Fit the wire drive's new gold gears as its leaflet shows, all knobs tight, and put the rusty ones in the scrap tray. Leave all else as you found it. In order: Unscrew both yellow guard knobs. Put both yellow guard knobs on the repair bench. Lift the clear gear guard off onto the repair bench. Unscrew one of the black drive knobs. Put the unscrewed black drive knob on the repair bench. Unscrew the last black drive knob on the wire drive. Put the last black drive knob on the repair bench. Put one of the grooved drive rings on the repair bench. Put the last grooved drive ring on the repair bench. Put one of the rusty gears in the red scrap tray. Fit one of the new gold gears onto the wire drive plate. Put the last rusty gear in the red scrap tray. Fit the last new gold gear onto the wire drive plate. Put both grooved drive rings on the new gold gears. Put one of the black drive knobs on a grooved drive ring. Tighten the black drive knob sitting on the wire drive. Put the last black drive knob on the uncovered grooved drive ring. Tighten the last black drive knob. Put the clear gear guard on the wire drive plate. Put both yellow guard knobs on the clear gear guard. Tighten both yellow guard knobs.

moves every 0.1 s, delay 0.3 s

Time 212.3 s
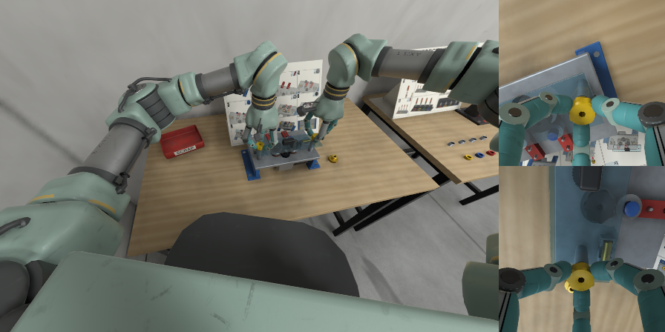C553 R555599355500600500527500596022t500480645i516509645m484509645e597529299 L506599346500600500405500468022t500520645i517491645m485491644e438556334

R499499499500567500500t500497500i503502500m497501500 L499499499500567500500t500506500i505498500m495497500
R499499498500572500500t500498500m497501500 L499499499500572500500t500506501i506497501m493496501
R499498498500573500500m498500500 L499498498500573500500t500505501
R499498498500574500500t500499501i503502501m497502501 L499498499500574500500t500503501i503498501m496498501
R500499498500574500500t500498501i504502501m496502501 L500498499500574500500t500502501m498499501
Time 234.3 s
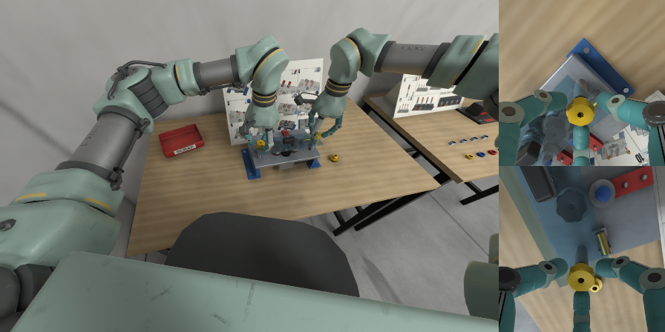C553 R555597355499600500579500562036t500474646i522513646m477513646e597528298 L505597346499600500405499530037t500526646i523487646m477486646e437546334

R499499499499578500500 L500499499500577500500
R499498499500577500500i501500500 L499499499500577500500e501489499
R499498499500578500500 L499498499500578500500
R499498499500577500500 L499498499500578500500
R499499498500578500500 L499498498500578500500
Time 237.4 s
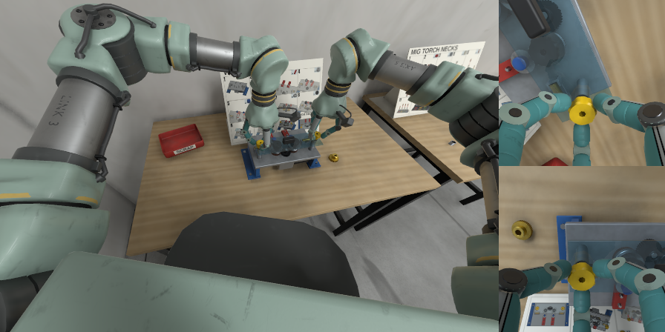C553 R555597355500600500405500532024t500480646i518510646m483510646e599542300 L505597346500600500528500404023t500520646i517490646m484490645e438525331

R500497499500423500500t500515493i482488489m518491490 L500498499500423500500t500483491i480513487m518510489
R500497499500423500500t500517492i480486487m521490488 L499498499501423500500t500481490i477514485m521512487
R500497499500423500500t500519490i477484484m524488485 L499498500501422500500t500479488i475516482m523514484
R499498499500423500500t500519490i476483483m525487484 L499498500501422500500t500478488i474517481m525514483
R500497499500422500500 L499498500500422500500
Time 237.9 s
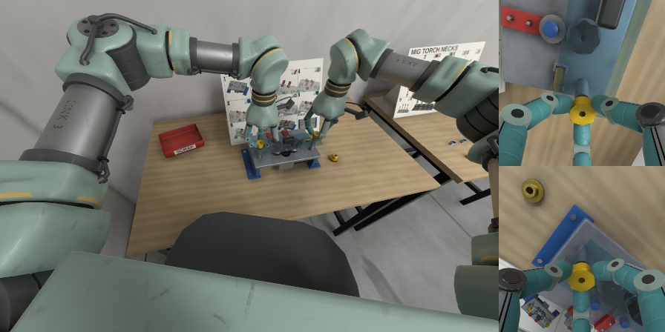C553 R555597355500600500414500449021t500481645i516510645m484508645e599538299 L506597346500600499591500459021t500519646i516490646m485491645e437530332

R500497499500422500500 L499498500500422500500
R500497499500422500500 L499498500500422500500
R500497499500422500500 L499498500500422500500
R500497499501422500500 L499498500500422500500
R500497500501422500500 L499498500500422500500
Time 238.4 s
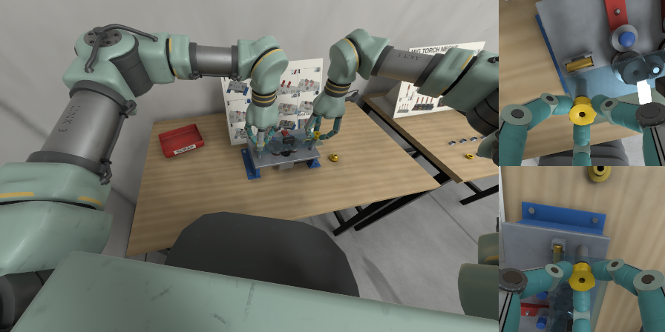C553 R555597355500600500501500400021t500482645i516510645m484509645e598533299 L506597346500600500581500558021t500519646i515490646m485491645e436534333

R499497500500423500500 L499498500500422500500
R499497500500423500500 L498498500500422500500e503518503
R499497500500423500500i477482483m525488484 L498497500500423500500
R499497500500422500500 L498497499500423500500
R499497500500422500500 L499498499500422500500i475519481m524515483
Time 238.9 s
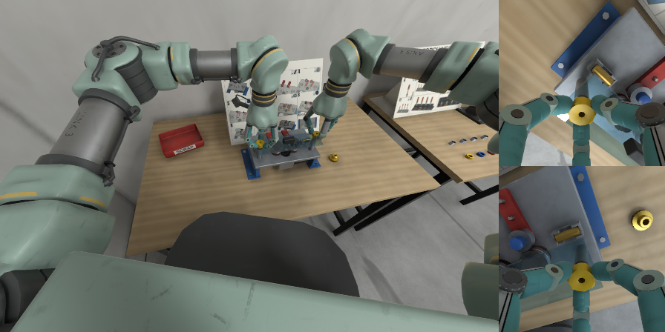C553 R555597355500600500587500451021t500481645i516510645m484508645e597530299 L506597346500600500490500600021t500519646i515490646m485491645e436539334

R499497499500422500500 L499498499500422500500
R499497499501422500500 L499498499500422500500
R499497499501422501500 L498498499500422500500
R499499499500422500500 L499498499500422500500
R499499499500426500500 L499499499500426500500
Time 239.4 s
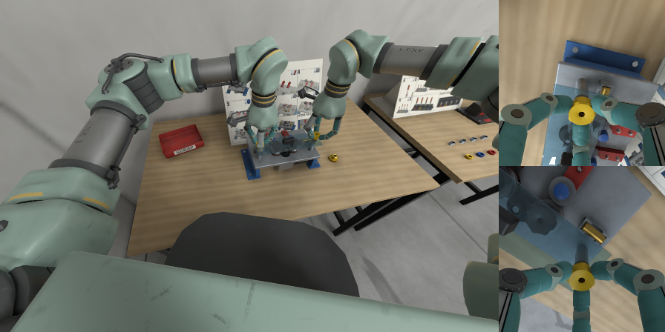C553 R555597355500600500586500551020t500481645i516509645m485509645e596527298 L506597346500600500409500541020t500519646i516490646m485491645e436546334

R499498499500446500500 L499498499500446500500
R499496499500468500500m522487485 L499497499500469500500
L499496499
Rt500518491i478485485m519488487 Lt500481490i477517484m521512487
Rt500513494i483488490m514491492 Lt500485492i482514488m516509491
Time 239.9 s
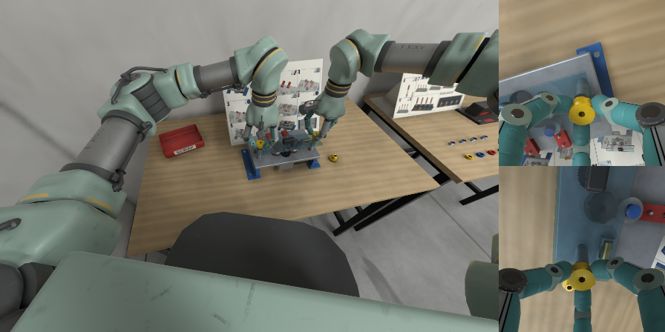C553 R555597355500600500506500600020t500481645i517509645m486509645e596525298 L506597346500600500415500448020t500519646i516490646m485491645e437552334

Lt500485493
Ri483488489
Rt500514493
R499495499 L499496498
R499490499 L499491498
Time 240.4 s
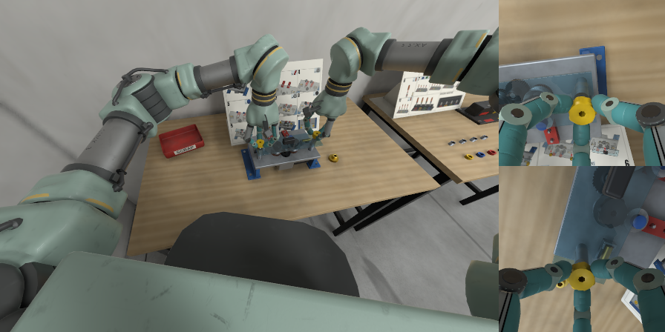C553 R555596355500600500502500600021t500480646i518508645m486509645e596525298 L506596346500600500416500445021t500520646i516491646m485491645e438552335

R503486498500507500500 L494487499500502500500
R512486496500519500500 L486486500500507500500
R524492494500536500500 L473492502500513500500
R537502492500551500500 L459502505500519500500e464503496
R546512490500562500500 L448514510500524500500e452509493
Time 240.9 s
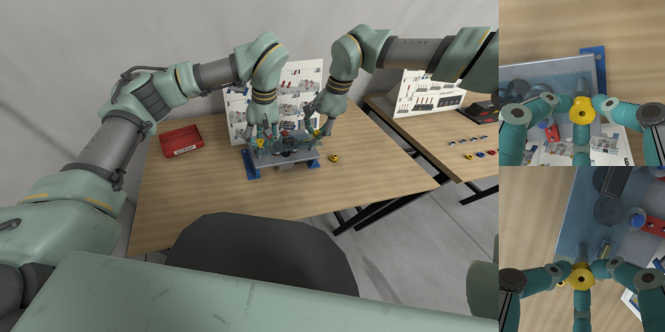C553 R556593355500600500508500600021t500480646i518508645m486509645e596523297 L504594346500600500415500447021t500520646i516491646m485491645e437549334

R551520489500568500500t500516492i481488488m515490491 L442524513499528500500
R552524489500571499500t500518491i478486486m517488489 L441531518499530500500
R551527489500572499500t500520489i476485483m520487487 L443535521500531500500t500481490i479515486m518511489
R550529489500573499500t500521488i475484482m521487486 L446538525500531500500t500479489i477517483m520513487
R548531489500573500500 L449541528500531500500t500477487i474518481m523514485
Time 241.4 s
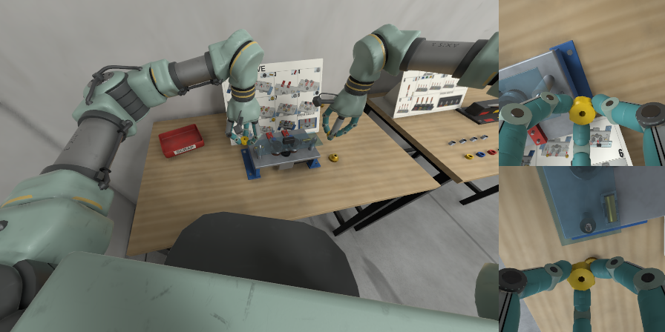C553 R571596352499600500570500571021t500480646i517508645m486509645e607527290 L488597350500600500404500472021t500520646i516491646m485491645e419551332

R547533489500573500500i475484483 L454543530500530501500
R546535490500573500500 L459546530500529501500
R543537491500572500500 L467545526501527500500
R540540491500570499500 L476543519501524500500
R533540492500565499500 L485537512501518500500
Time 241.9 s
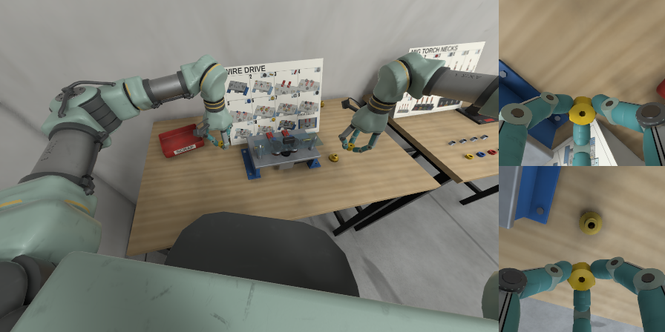C553 R592610347500600500596500472020t500481645i517509645m486509645e617537282 L467615363500600499401500517020t500519646i516491646m486491645e406557328

R524537494500558499500 L492529505
R515532496501544500500 L496519502t500483492i481515487m516510491
R507526497 Lt500484492i482514488m514509492
R503518498501512500500 L499504499
R500510498t501515493i481487489m514489492
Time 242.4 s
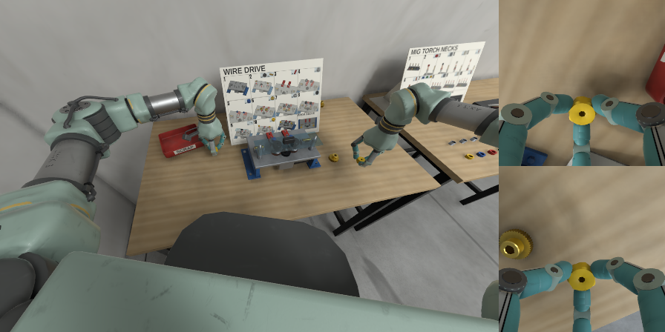C553 R604625344500600499542500409020t500481645i517509645m486509645e622548278 L461629368500600499408500539021t500519646i516491646m485491645e404563326

Rt501514494i483488490m512490493
Rt501514493i483488489
Rt501514493m513491492
hold
Rt501511495i487491493m510493495 Lt500487494i486511492m511507494
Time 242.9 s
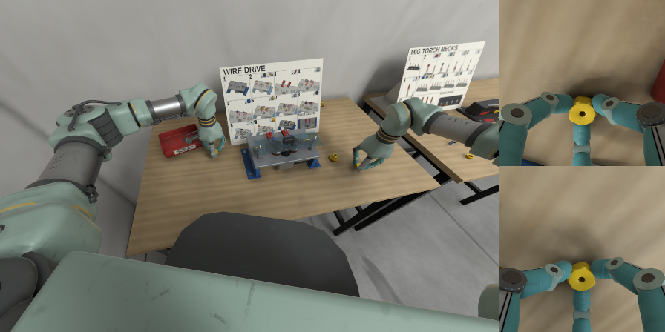C553 R605630344500600500532500405021t500481646i517509645m485508645e622551277 L461631368500600500408500539021t500520646i516491646m485491645e405564326

Rt500504498i495497498m504498498 Lt500496498i495504497m504502498
Rt500499500i501500500m499500500 Lt500501500i501500500m499500500
Rt500498500i502501500m498501500 Lt500502500i502499500m498499500
R499497499t500497500i503501500m497501500 L500497500t500503500i503499500m497499500
R499490499t500496500i503502500m497502500 L499490499t500504500i503498500m497498500
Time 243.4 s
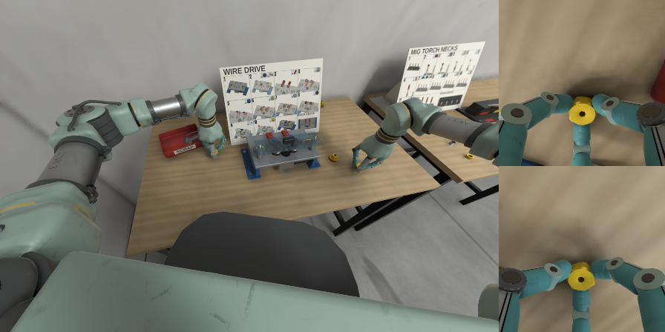C553 R605630344500600500532500405022t500480646i517509645m484508645e622551278 L461631368500600500408500539022t500521646i517491646m484491645e405564326

R499481499500503500500t500493500i506504500m493504500 L501479499500502500500t500505500i505497500m495497501
R498473500500519500500i505504501m493505501 L507464497500507500500m495497501
R497471500500537500500t500496501 L516451496500514499500
R495469501500554500500 L531446493500520500500
R494469501499563500500 L544446492500523500500m498499500
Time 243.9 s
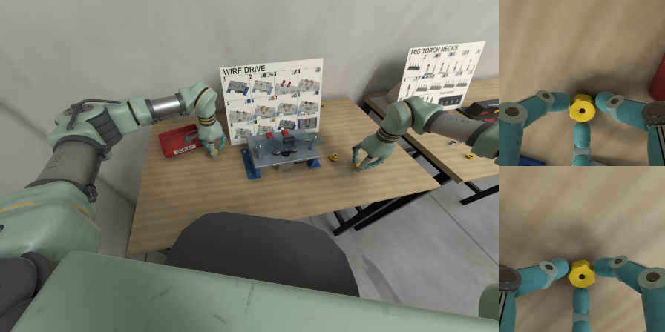C553 R605628344500600500531500405035t500473646i522512646m479511645e622549277 L461628368500600500408500540033t500526646i521488646m480489646e404561327

R493468502499568500500i501501500 L556451491500524500500
R492468502499570500500 L562455492500525500500
R492468502500570500500 L566460491500525500500
R491468502500570500500 L568464491500525500500
R491468502500570500500 L569468489500525500500
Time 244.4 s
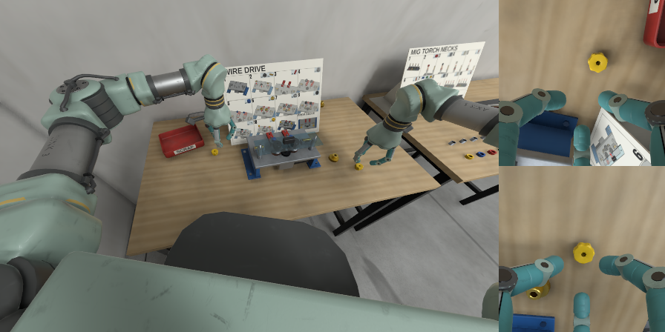C553 R603615345500600500450500413042t500471647i525515646m475514646e622545277 L478607365500600500424500565038t500527646i523487646m476487646e416548331

R491468502500570500500 L570471488500525500500
R491468502500570500500 L570474485500525499500
R491468502500570500500 L570477481500525499500
R491469502499568500500 L566481476500524499500
R491471502499564500500 L560487473500522500500
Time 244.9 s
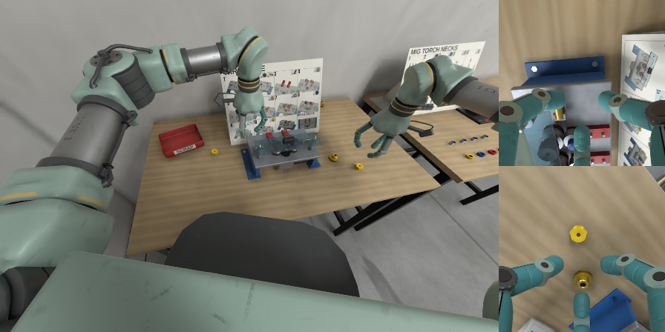C553 R600604346500600500402500480042t500471647i526515646m475514646e621542278 L502595361499600500448500585038t500527646i523487646m476486646e440538334

R492476501499552500500 L548495473500519500500
R494482501500538500500 L536504476500515499500
R496489500500522500500 L522514484501510499500
R497494500500511499500 L510522490
L503523496
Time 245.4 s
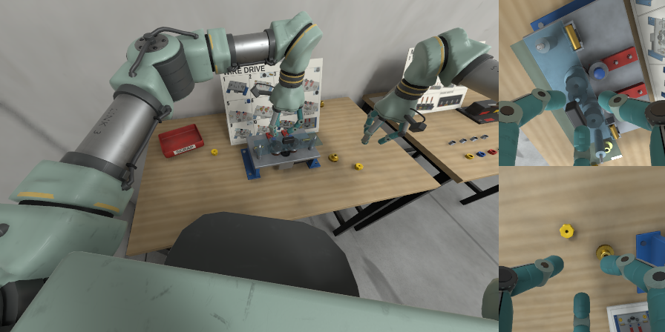C553 R597593347499600500423500564042t500471647i526515646m475514646e619540280 L527590351499600500478500597038t500527646i523487646m476486646e460534331

L499518498
R499498499500500500500 L499510499
hold
R499498498
hold
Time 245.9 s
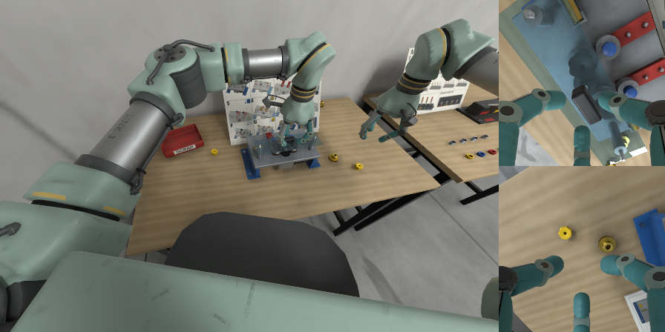C553 R597592348500600500430500571042t500471647i526515646m475514646e618539281 L530597349500600500482500598038t500527646i523487646m476486646e462539331

hold
hold
Lt500493500i493504500m506503500
Lt500489500i490505500m510505500
Lt500489500i490505500
Lt500489500i490506500m510506500
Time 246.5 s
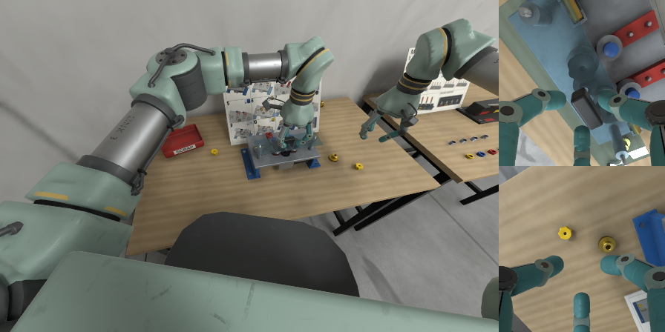C553 R597592347500600500430500571042t500471647i526515646m475514646e618539280 L530598349500600500482500598037t500526646i523487646m477487646e462540331

Lt500497498i496503498m503502498
Lt500489494i487509491m512508492
Lt500482488i479514483m520513484
Lt500479488i479514484m520514485
Lt500478488i482514486m518513487
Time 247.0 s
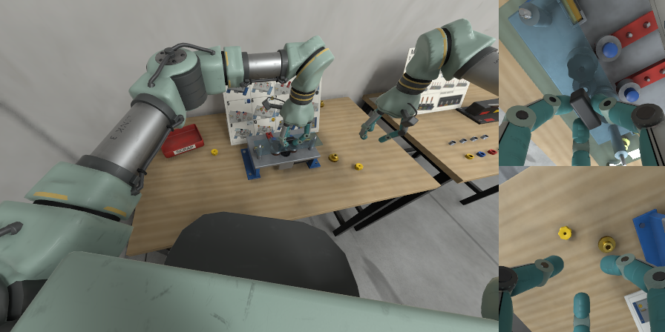C553 R597592347500600500430500571042t500471647i526515646m475514646e619539280 L530598349500600500482500598018t500519647i513491646m487491646e462539331

Li485513488m515513489
Lt500479489
hold
L499495499
L499490499
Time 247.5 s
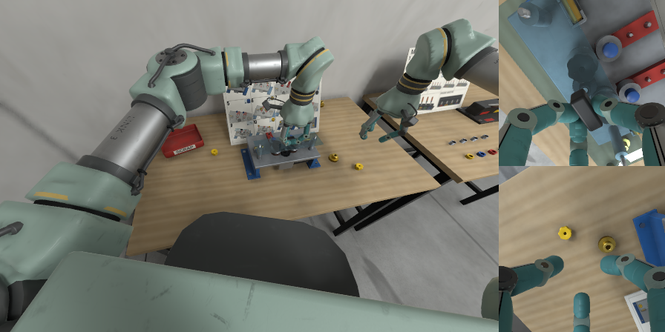C553 R597592347500600500430500571042t500471647i526515646m475514646e619539280 L530598349500600500482500598009t500518646i506492642m494492642e462540331

L499482498
L498477497
L495477488
L491481477e490494501
L483492460
L475504448
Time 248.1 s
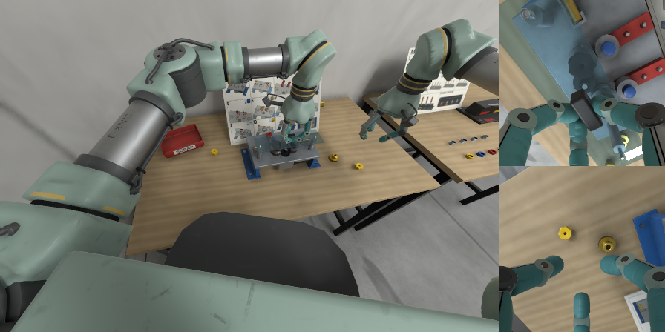C553 R597592347500600500430500571042t500471647i526515646m475514646e618539280 L530593348500600500482500598009t500518646i506492642m494492642e461536331

L466516441499500500500
L459524442
L452531448
L447536455
L443541465
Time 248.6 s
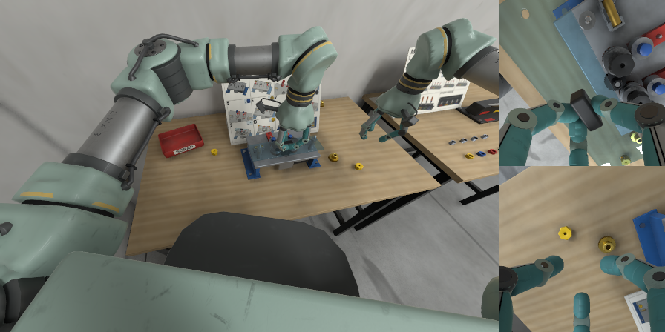C553 R597592347500600500430500571042t500471647i526515646m475514646e618539280 L520594330500600501482499598009t500518646i506492642m494492642e450539333

L441545473
L443549481
L448551486
L461550491
L473547494
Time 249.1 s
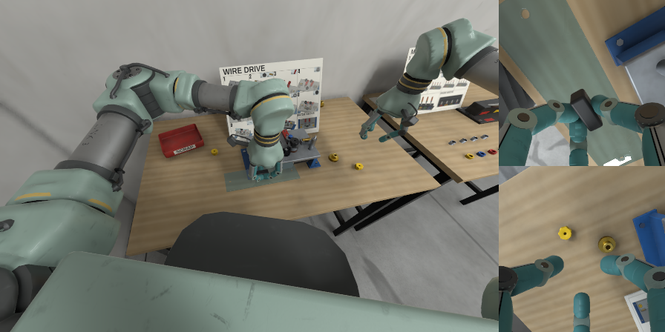C553 R597592347500600500430500571042t500471647i526515646m475514646e619539281 L501609318500600500482500598009t500518646i506492642m494492642e431552334

L485538497
L493528498
L497516499
hold
hold
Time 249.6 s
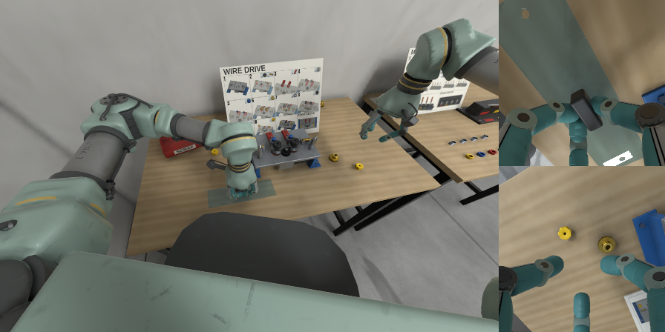C553 R597592347500600500430500571042t500471647i526515646m475514646e619539280 L488627316500600499482501598009t500518646i506492642m494492642e420564332

hold
hold
Lt500484493i488511492m511510492
Lt500495498i496504498m504504498
Lt500501500i501500500m499500500
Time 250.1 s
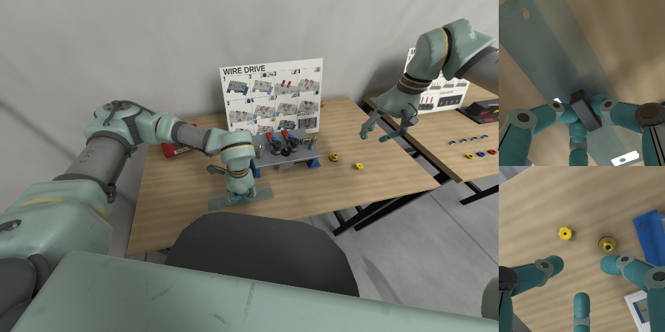C553 R597592348500600500430500571042t500471647i526515646m475514646e619539281 L488630316500600500482500598010t500518646i506491643m494491642e420565332

Lt500502500i502499500m498499500
L499497499t500503500i503499500m497499500
L499493499t500504500i504499500m496499500
L499485499t500511500i515495502m486495502
L500477500500503500500t500509500i516495503m485495503
L504470500500520500500t500505500m487496503
L509466502500540500500i507498502
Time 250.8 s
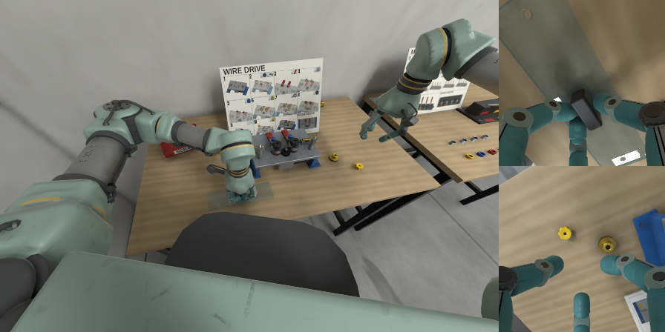C553 R597592348500600500430500571042t500471647i526515646m475514646e619539281 L488629316500600500482500598021t500524646i511489643m489489643e420564331

L517465504500558500500m496499501
L523467506500566500500i502500501m498500501
L528470508500570500500
L530472510500571500500
L531474512500572500500
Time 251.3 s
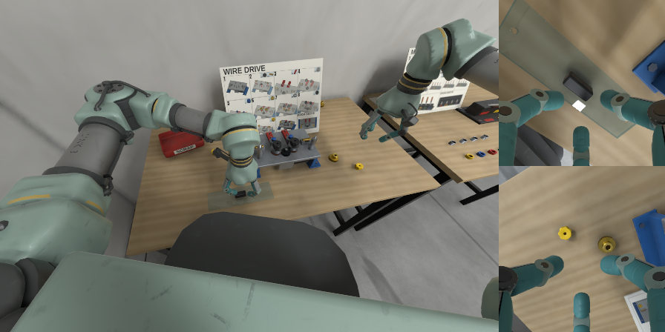C553 R597592347500600500430500571042t500471647i526515646m475514646e619539281 L492617317500600500532500595042t500529646i524485646m475485646e425551334

L531475514500572500500
L531476517500572500500
L530477521500572499500
L528479524500572499500
L525480527500572499500
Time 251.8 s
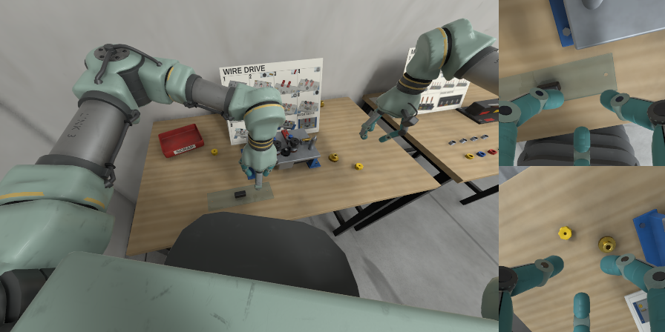C553 R597592347500600500430500571042t500471647i526515646m475514646e619539281 L506606322499600500598501518043t500529646i525485647m475485646e437536334

L522481530500572500500
L519482532500572500500
L516484534500571500500
L513486536500570500500
L510489537500569500500
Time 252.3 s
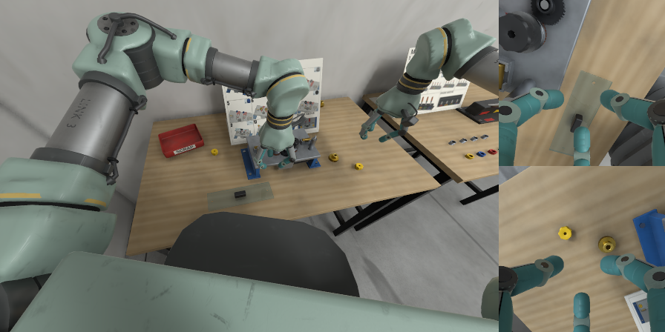C553 R597592347500600500430500571042t500471647i526515646m475514646e619539281 L516599333499600500571500429043t500529646i525485647m475485646e447526331

L508491538500568499500
L505497535500565499500
L503504531500560499500
L501512521501544500500
L500519511501526500500
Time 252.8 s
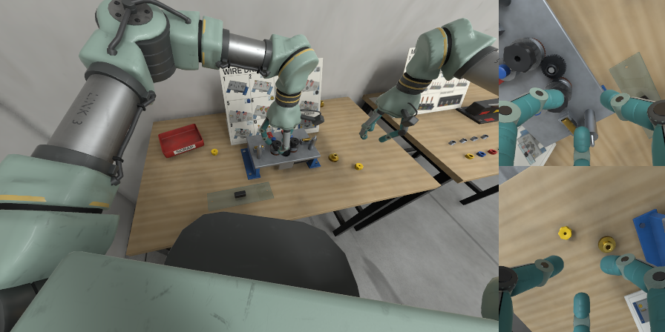C553 R597592347500600500430500571042t500471647i526515646m475514646e618539280 L520596347500600500496500400043t500529646i525485647m475485646e453523330

L500518504
L499515500
hold
hold
hold
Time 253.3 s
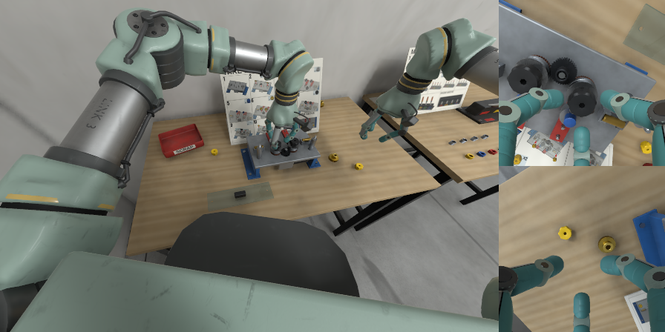C553 R597592347500600500430500571042t500471647i526515646m475514646e619539280 L521602352500600500458500409043t500529646i525485647m475485646e456527330

hold
L499501499t500494500i496503500m504502500
L499503499t500491500
L498504499t500496500i495503500m504502500
Lt500496500i495502500m504503500
Lt500501500i496502500m504503500
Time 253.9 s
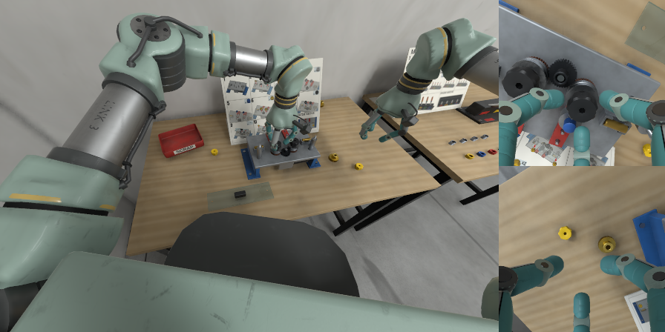C553 R597592347500600500430500571042t500471647i526515646m475514646e619539280 L521604352500600500458500409034t500523646i522487647m478487647e456528331

L499499499500497500500i499501500m501500500
L499499499500477500500t500493497i490506495m509505496
L499499499500454500500t500488495i484509491m514508492
L499499499500435500500e500510502
L499498499500426499500t500487494i481508490m515510491
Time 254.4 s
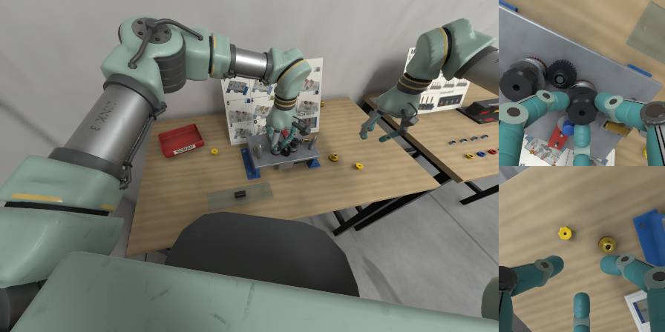C553 R597592347500600500430500571042t500471647i526515646m475514646e618539280 L521604352500600500462500407029t500523646i520489647m481489646e455529331

L499498499500423499500t500484493i477507488m514514490
R499499499 L498497499500422500500t500482492i474505487m516520488
L498497499500422500500t500480490i471504485m517524485
L498497499500422500500t500478488i468505482m520526482
L498497498501422500500t500477487i468506481m522526480
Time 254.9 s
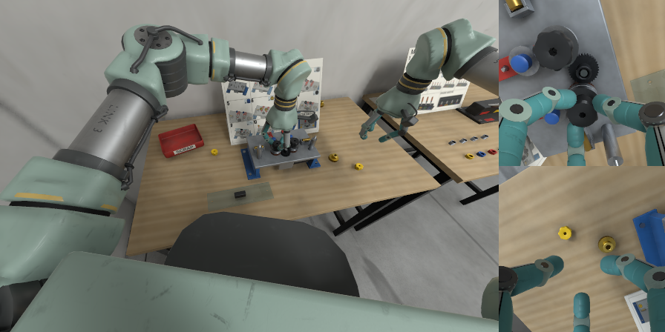C553 R597592347500600500430500571042t500471647i526515646m475514646e618539280 L521605352500600500552500415024t500520645i519496645m487484644e455532331

L498497497501422500500m523526480
L499497497500422500500i469506482
L499497497500422500500
L499497497500422500500m523526480
L500497497500422500500
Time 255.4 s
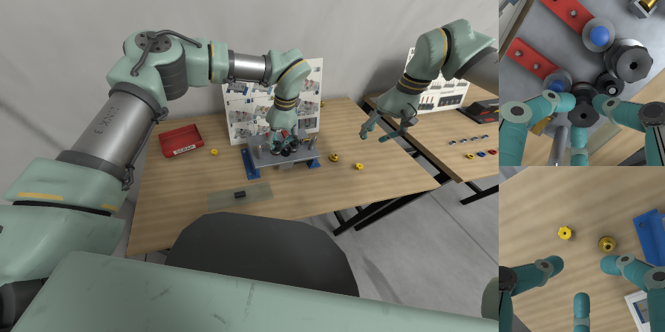C554 R597592347500600500430500571042t500471647i526515646m475514646e618539280 L521605352500600500600500502024t500520645i517494645m484487645e454534332

L500497497500423500500
L501497497500423500500e502514502
L501497497501423500500
L502497498501422500500i473508482m526525479
L502497499501422500500
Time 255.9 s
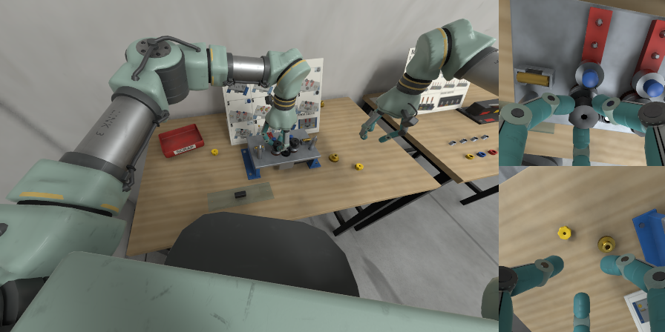C553 R597592347500600500430500571042t500471647i526515646m475514646e619539280 L521605352500600499548501588024t500520645i515492645m481488645e454537332

L502497499501422500500
L502497500501423500500
L502497501501423500500
L501497501501423500500t500477487i473507483
L501497502501422500500
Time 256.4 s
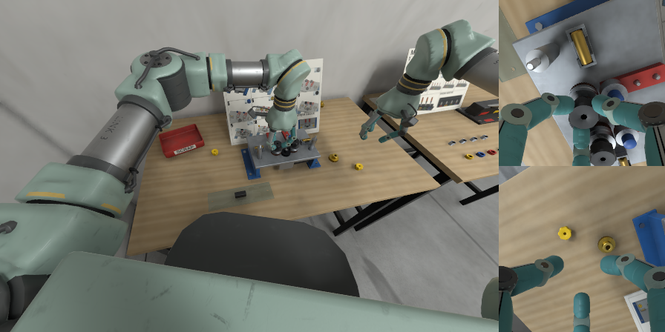C553 R597592348500600500430500571042t500471647i526515646m475514646e619540281 L521605352500600500447500585024t500520645i515492645m481488645e453542334

L500497502501422500500
L500497503501426500500
L499497503501445500500
Li474507484m526526479
hold
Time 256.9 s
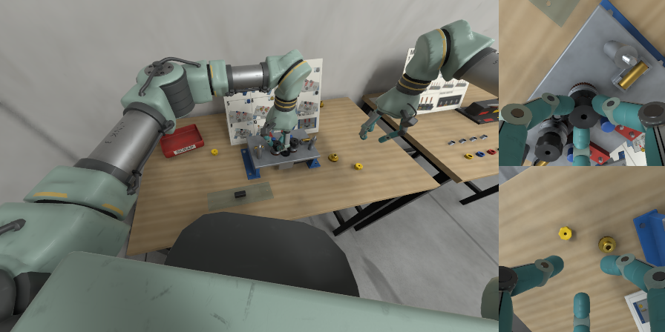C553 R597592348500600500430500571042t500471647i526515646m475514646e618540281 L521605352500600500400500498024t500520645i515491645m481488645e453547334

hold
L497497502500499499500
Li474506485
hold
hold
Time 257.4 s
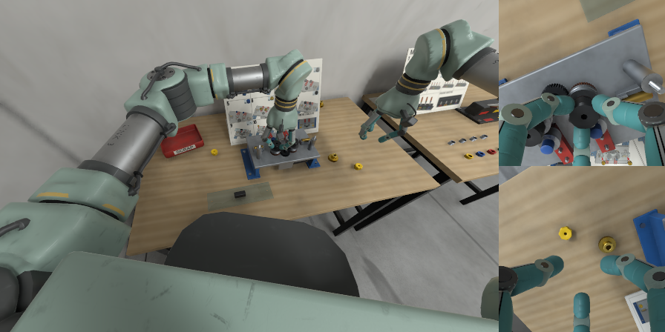C553 R597592348500600500430500571042t500471647i526515646m475514646e618540281 L521605352500600500404500471024t500520645i515491645m480489645e453548334

Lt500488495i487504494m515512492
L497497503501504500500t500501500i500501500m501500500
L497496503501523500500t500502500i501499500m499500500
L497496502501545500500t500503500i501498499m497500500
L498497501500563500500t500503500i501498499m496499500
L499497500500571500500t500503500i501499499
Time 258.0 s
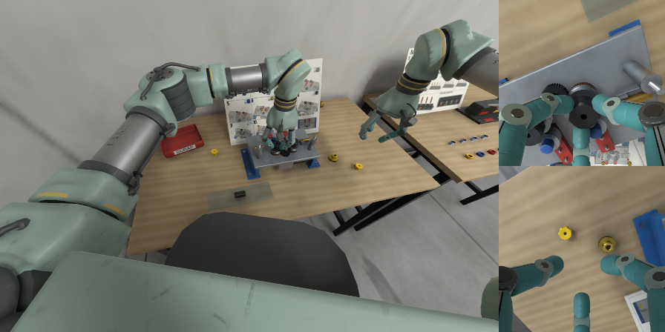C553 R597592348500600500430500571042t500471647i526515646m475514646e618539281 L521605352500600500403500475028t500522646i518491646m480487646e453548334

L499497499500574500500t500502500i500501499m498499500
L499497499500575500500i500501499
L499497498500575500500i500502499
L499498499500575500500
L499498499500574500500i500501500e502493498
